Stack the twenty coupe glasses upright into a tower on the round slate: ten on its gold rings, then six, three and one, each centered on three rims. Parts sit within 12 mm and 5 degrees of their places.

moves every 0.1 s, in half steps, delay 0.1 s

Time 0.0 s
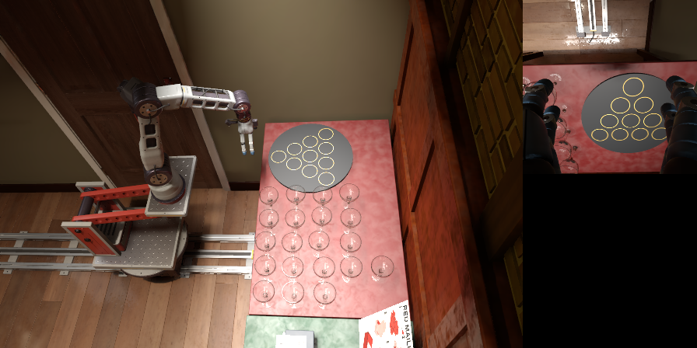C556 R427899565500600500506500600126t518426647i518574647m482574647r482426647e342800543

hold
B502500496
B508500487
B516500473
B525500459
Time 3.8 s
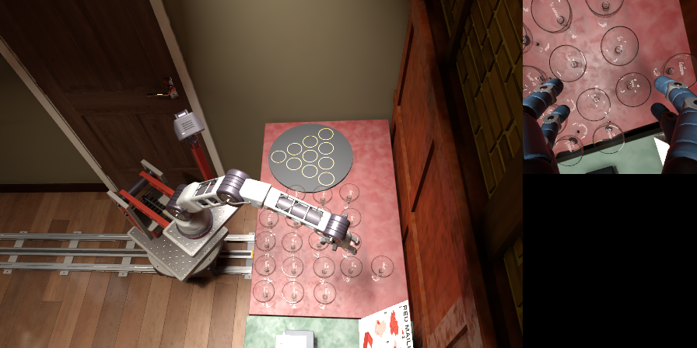C556 R520902430511597523590501456108t518438646i518561647m482562647r482438647e427831456

R606508470512584486500i500502500
R605510469510580485500i500501500
R605516469508578484500
R601532472506574485500
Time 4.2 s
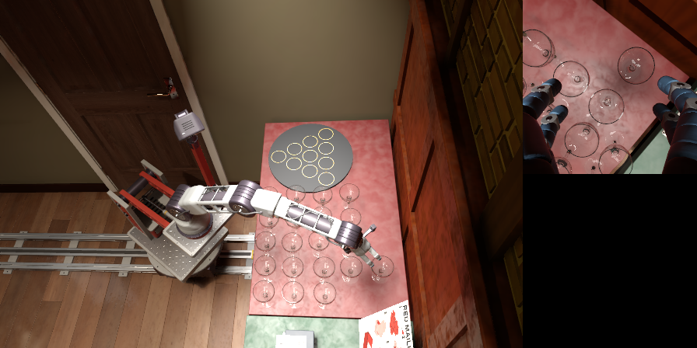C556 R541904424531593520552501415111t518436647i518564647m482563647r482437647e435843451

R592548476504572484500
R565572485501564485500
R535582494499558486500
R512582499497546489500
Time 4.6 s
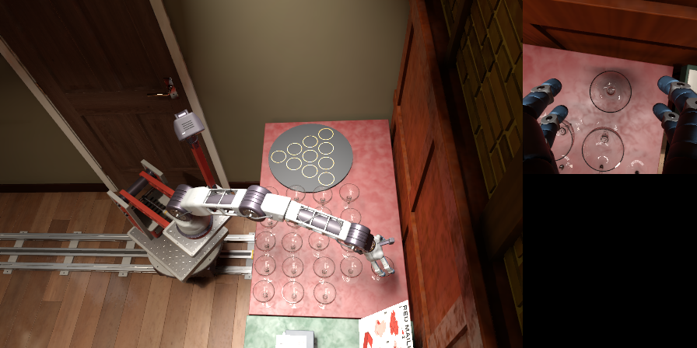C556 R558915419545589504507501400111t518436647i518564647m482563647r482437647e443853452

R503568504498534492500
R499550502497522494500
R497532501497514496500
R499516502
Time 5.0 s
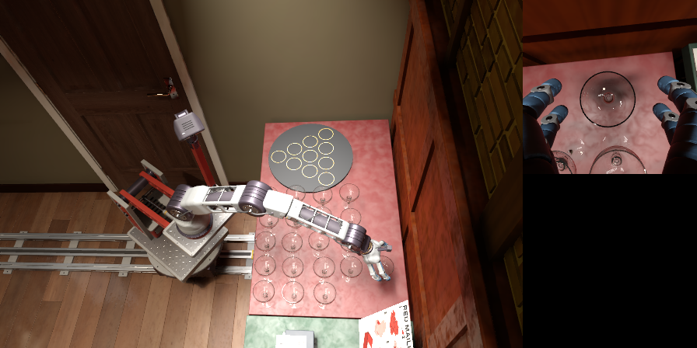C556 R559927419549587494486501401111t518436647i518564647m482563647r482437647e442850455

hold
R500500500500500500500
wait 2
R500520504t500504500i500496500m500497500r500503500
R499538506t500508500i500493500m500493500r500507500
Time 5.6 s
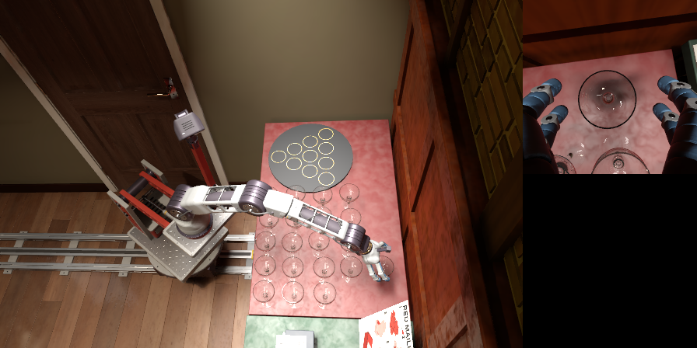C556 R559929419549587492483500401111t518436647i518564647m482563647r482437647e442850456

R499552506t500510500i500490500m500490500r500510500
R498548504t500510500i500489500m500489500r500511500
R499540502t500507500i500489500m500489500r500511500
R500528500t500505500i500488500m500488500r500512500
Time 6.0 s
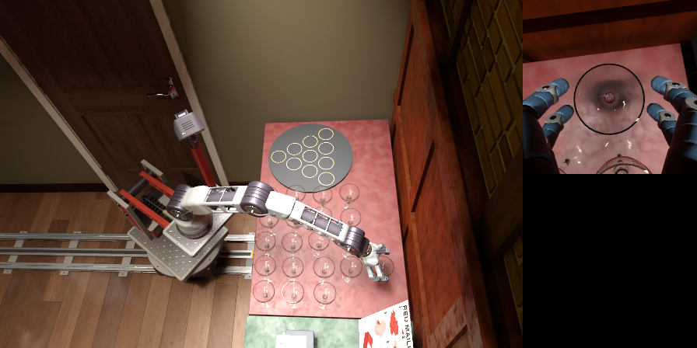C556 R559936420549587492483500401095t518445647i518556647m482556647r482444647e444853456

Rt500504500i500490500m500490500r500510500
R500506500t500506500i500495500m500495500r500505500
Rt500504500i500501500m500496500r500501500
Rt500500501i500493500m500494500r500507500
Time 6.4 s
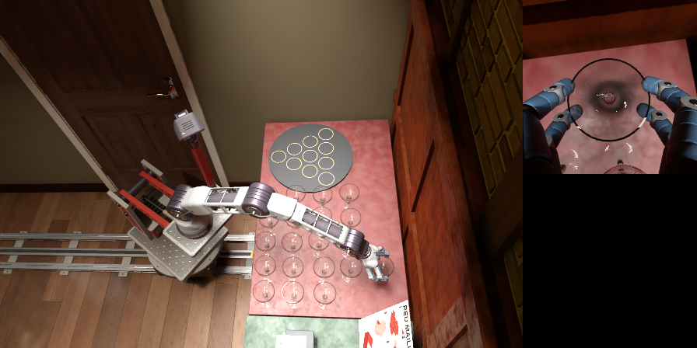C556 R559941420549587492483500401078t518452647i518545647m482542647r482456647e445854456

Rt500504500i500484499m500487499r500514499
Rt500509500i500478498m500483498r500519498
Ri500481498r500518498
Rm500486498
hold
R501500503
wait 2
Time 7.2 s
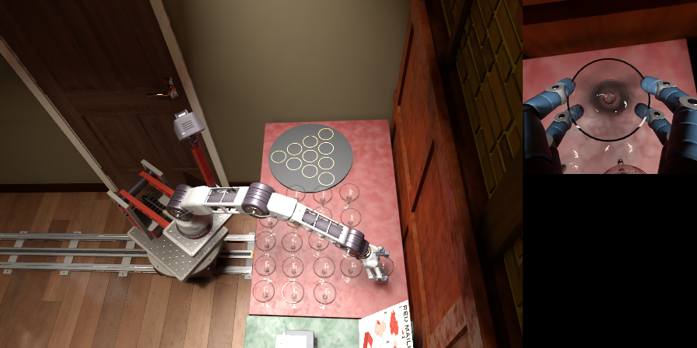C556 R559941420549587492483500401076t519452647i518544647m482540647r482458647e445854456

hold
R500488500
R499474502
R501454512
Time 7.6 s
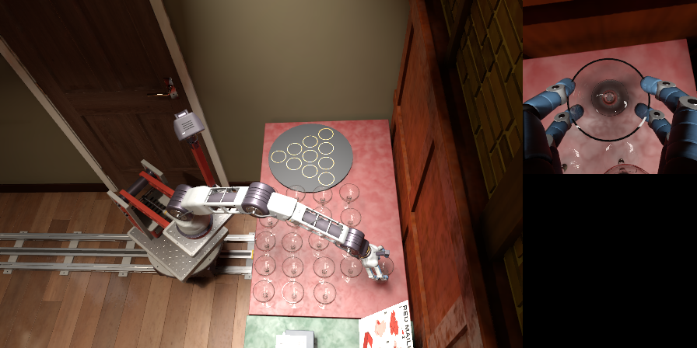C556 R559940421549587492483500401076t519452647i518544647m482540647r482458647e445854456

R501444528500496500500
R500452564500492500500
R499474597500488500500
R501488618500484500500
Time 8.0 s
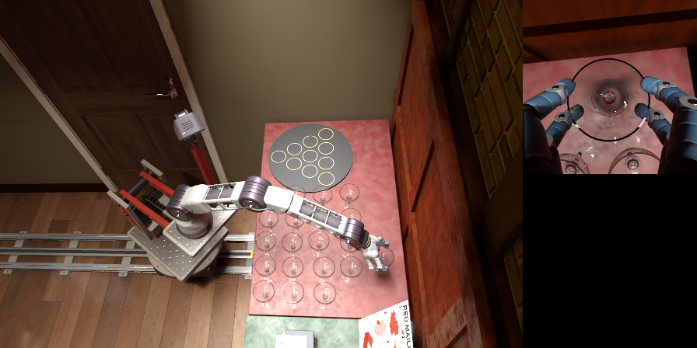C556 R559931429549587493486500401076t519452647i518544647m482540647r482458647e442848459

R503492619500484500500
R502496619500482500500
R500498620500482500500
R500498620500480500500
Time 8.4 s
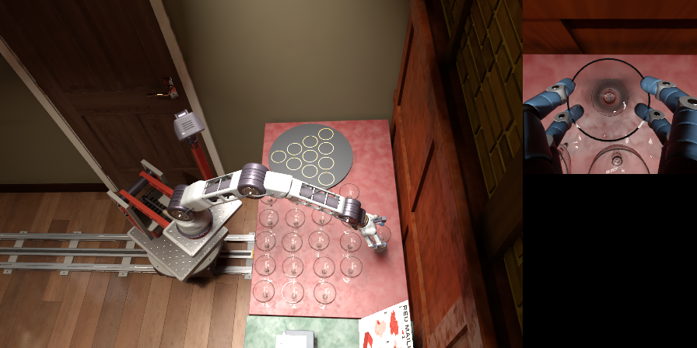C556 R559930454550587499498500400076t519452647i518544647m482540647r482458647e441843470

R500498620502480501500
R503498619502480501500
R501498618500478500500
R500500620500478500500
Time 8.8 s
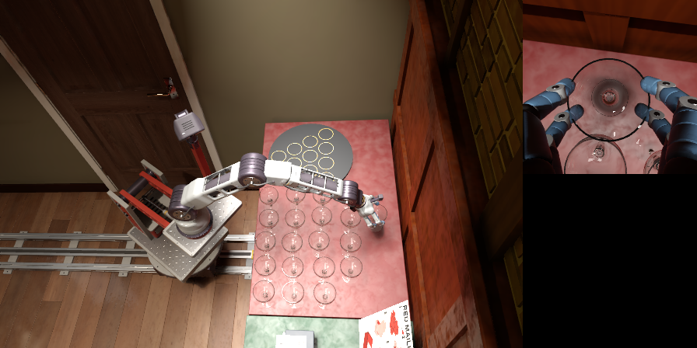C556 R559929478549587506512500401076t519452647i518544647m482540647r482458647e441840480

R500498620500478500500
R500500620502478501500
R501498618503478499500
R495500617500476500500
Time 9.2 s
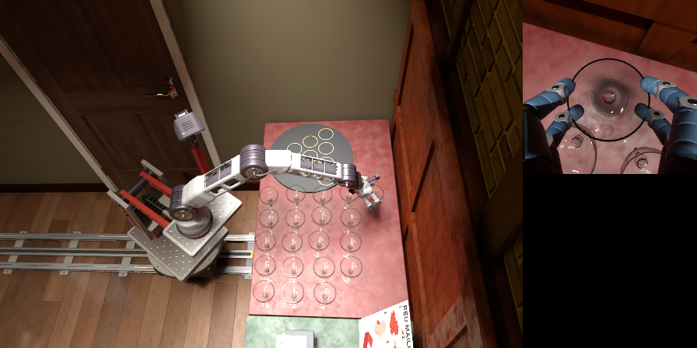C556 R559929502548587513527500404076t519452647i518544647m482540647r482458647e442840490

R489498619500476500500
R480498619500476500500
R473498615501478498500
R463498612501478498500
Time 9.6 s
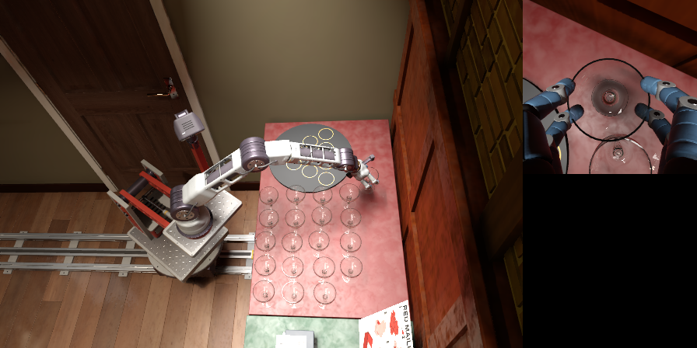C556 R556929526545587521542500409076t519452647i518544647m482540647r482458647e442841499

R457498611502478501500
R454498609502476501500
R452498608502478501500
R450498607500478500500
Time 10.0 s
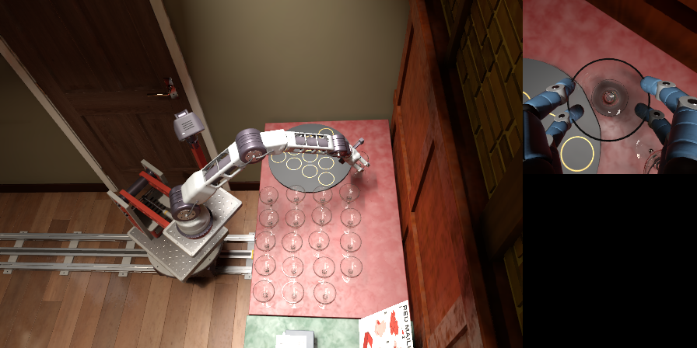C556 R548929549542586528556500417076t519452647i518544647m482540647r482458647e438839508

R449500609500478500500
R449498609500478500500
R450498607500480500500
R450498607500480500500
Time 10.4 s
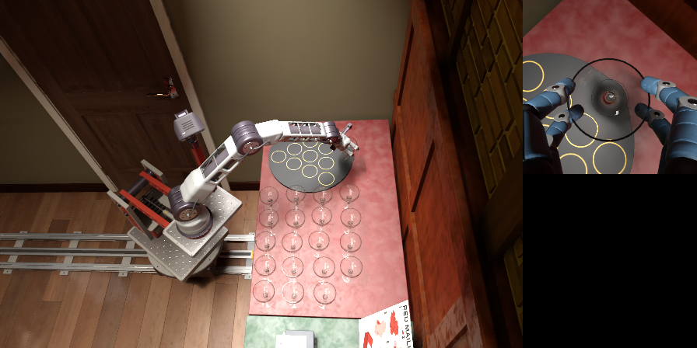C556 R538929571537587534568500426076t519452647i518544647m482540647r482458647e434838517

R452500608502480501500
R451500610502482501500
R449498609500482500500
R450498607500484500500
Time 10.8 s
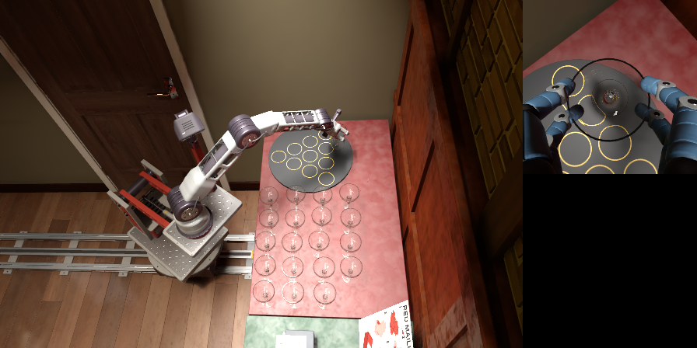C556 R528929593532587538577500436076t519452647i518544647m482540647r482458647e431839526

R453498602500486500500
R459502589502488501500
R467502571502492501500
R480510542
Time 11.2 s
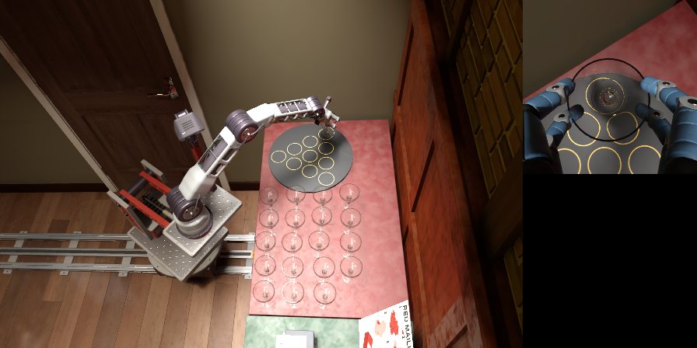C556 R518929612528587541582500443076t519452647i518544647m482540647r482458647e428842536

R491514520500498500500
R497512505
R499504502
hold
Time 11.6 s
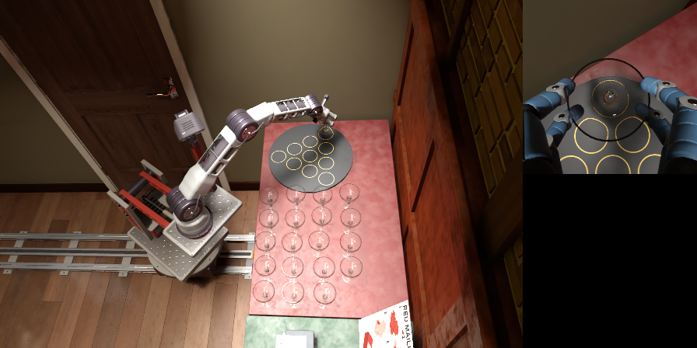C556 R517931616528587541583500444076t519452647i518544647m482540647r482458647e428844539

hold
hold
R501508498
R500520496
R501528494
